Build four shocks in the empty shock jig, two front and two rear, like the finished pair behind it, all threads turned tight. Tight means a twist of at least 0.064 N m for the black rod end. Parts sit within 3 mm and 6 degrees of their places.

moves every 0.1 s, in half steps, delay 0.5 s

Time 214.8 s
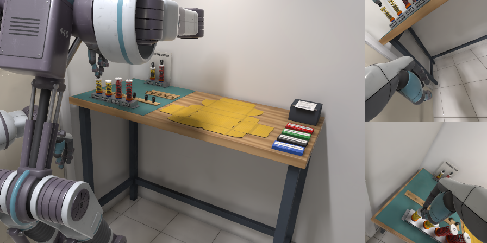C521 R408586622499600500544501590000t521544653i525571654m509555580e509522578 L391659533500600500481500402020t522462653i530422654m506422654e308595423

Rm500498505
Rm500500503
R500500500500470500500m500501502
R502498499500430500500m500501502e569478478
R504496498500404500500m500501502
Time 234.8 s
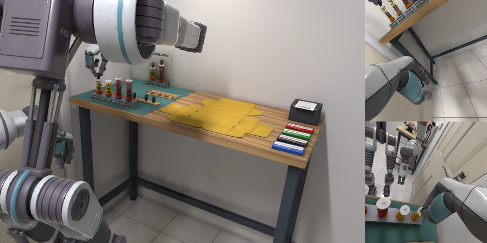C521 R407586621502600500418501443000t521546653i524572654m508554592e511534575 L391659533500600500481500402020t522462653i530422654m506422654e308595423

R502500499502566504500
R502500499501564502500m500500496e518472491
R502500499501564502500
R500500500501566502500t502516494m500500497
R500500500500570500500m500501498
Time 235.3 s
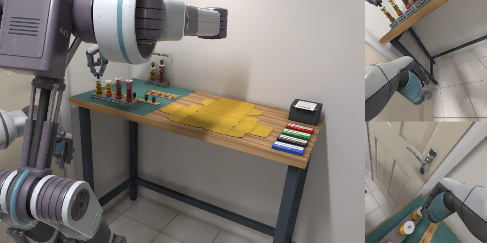C521 R407586621501600500402501518000t522547653i524570654m509554585e531520568 L391659533500600500481500402020t522462653i530422654m506422654e308594423

R500500500502572499500e481508512
R500500500502578499500
R500498500502590499500t502517494m500501499e451514527
R500498500502600499500e426512535
R498498501502608499500
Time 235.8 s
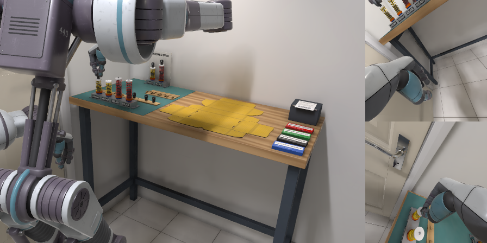C521 R408586621500600499428500569000t522547653i524570654m509554581e534513567 L391659533500600500481500402020t522462653i530422654m506422654e308594423

R500498500501606497500t501513496i502488496e399518539
R499500498501576497500t501504499i501496499
R500498500502540495500t500499500i500501500
R502498499501516497500
Ri500501500
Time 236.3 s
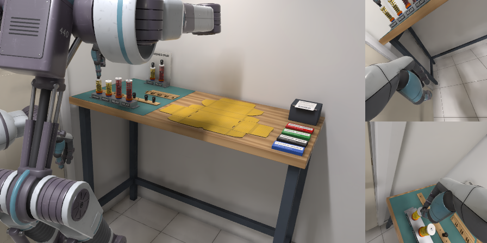C521 R409586621498600499499501600000t522547652i524570654m509556579e525517572 L391659533500600500481500402020t522462653i530422654m506422654e308595423

R500500500t500500499
Rt500498500i499503500
Rt500492500i498507500m500498504
Rt500491500i498508500m500499504
Rt500493500i499505500m500499509
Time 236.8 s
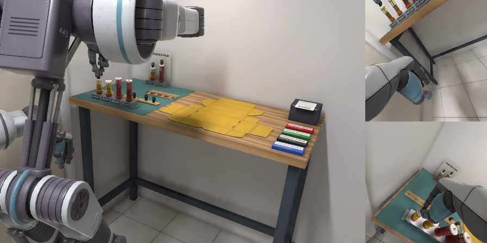C521 R409586621499600500545501590000t522545653i524572654m509556579e510521577 L391659533500600500481500402020t522462653i530422654m506422654e308595423

Ri500501500m500500507
R500500500500494500500m500500504
R498500501500460500500m500500503e537484489
R498500501500422500500m500500503
R502498499500402500500m500500504e590478465
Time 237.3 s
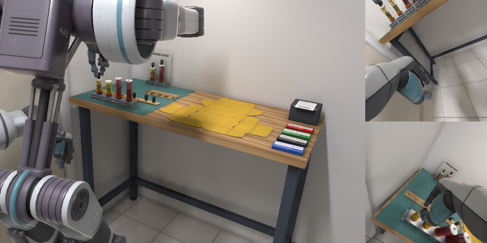C521 R409586621499600500544500590009t521538653i523579655m509554582e509521578 L391659533500600500481500402020t522462653i530422654m506422654e308594423

R502498499500398500500
R500498500499402503500m500500502e578484464
R498500501499408503500
R499498503500416504500e541464479
R500500500500426504500
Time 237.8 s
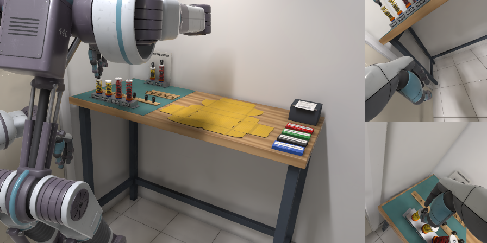C521 R408586621500600499509500600011t521536653i523580655m509554590e516518575 L391659533500600500481500402020t522462653i530422654m506422654e308595423

R501498502499434503500
R500498500499438503500
R499496503499440503500
R498498501499440503500
R498500501498438501500e486580503
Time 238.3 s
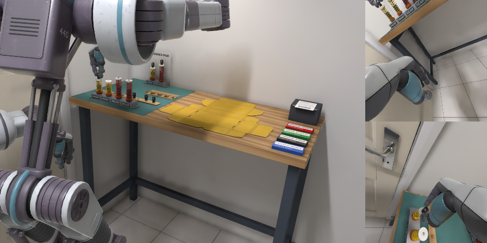C521 R408586621501600500432501574011t521536653i523579655m509554593e532512568 L391659533500600500481500402020t522462653i530422654m506422654e308595423

R497500499498432501500e472624505
R498502501498424501500e454632508
R500504500497416499500e432592519
R497500499497408499500
R497496499499400498500t500502500i500499500
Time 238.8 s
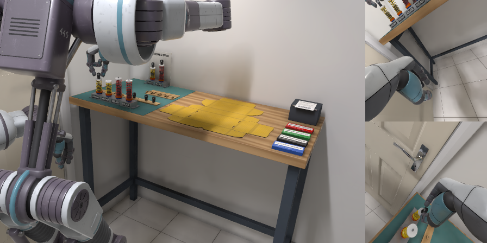C521 R407586621500600501403500526011t521536653i523579655m509554593e533512567 L391659533500600500481500402020t522462653i530422654m506422654e308595423

R497500497498398496500i500498500e394490542
R497500499498398496500t501507499i501493499m500500497
R500498500498398496500t500501500i500499500m500501500e393472533
R500498500498418496500t500502501i500497501m500500501
R500496500500458496500t499501501i500498501
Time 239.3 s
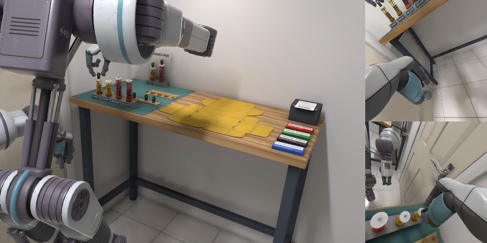C521 R407586621498600501412499453011t521536653i523579655m509554593e521537571 L391659533500600500481500402020t522462653i530422654m506422654e308595423

R502502499500514496500t499503500i500496500
R503500501501568497500t500505500i501495500e561510486
R503502501502600499500t500505500
R505500502500612500500e615516463
R503500501499612503500t501505499i501494498m500500499
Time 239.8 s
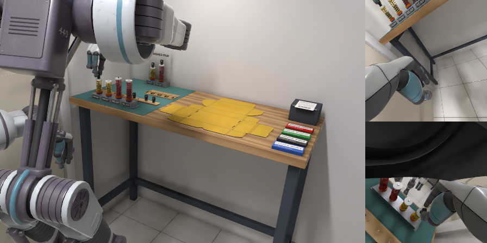C521 R407586621498600499474499403005t522539653i524576655m509554592e496533579 L391659533500600500481500402020t522462653i530422654m506422654e308595423

R501498502501608502500t502510496i502488495m500499496e608490458
R500500500502600504500t502508497i501490496e595438467
R502498499502586504500t501509497i501490497m500500496e575396478
R504498500502574504500t502512496i502488496m500500496e552398485
R503498501502568504500t502519494i503482494m500500496
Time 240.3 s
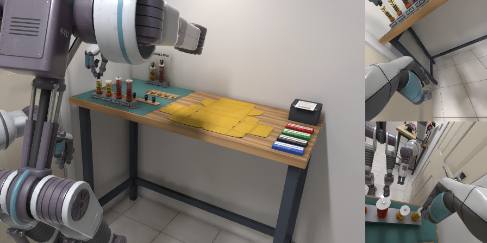C521 R407586621501600500418501443000t521544654i524572656m509554593e511536575 L391659533500600500481500402020t522462653i530422654m506422654e308594423

R502500499502566504500t502518494i503483494m500500496
R502498499501564502500t502517495i503484494m500500496e516472491
R502498499501562502500t501514496i502486495m500500496
R500498500502564499500t501511497i502489496m500500496
R501500502502570499500t501509497i501491497m500501497
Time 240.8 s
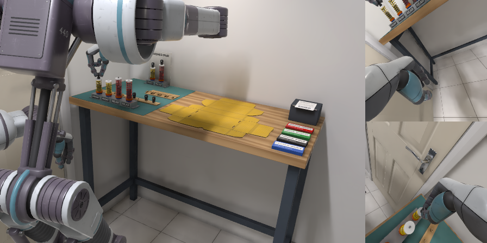C521 R408586621501600500402501519000t522545653i525569655m509554587e531519568 L391659533500600500481500402020t522462653i530422654m506422654e308594423

R499498503503572501500t501507498i501493498e479508511
R499498503503578501500t501505498i501495498m500502498
R500498500502588499500m500501499e451512527
R500500500502600499500t501505499i501496499m500501500
R501498502501608497500t501507498i501494498m500500502e408512540
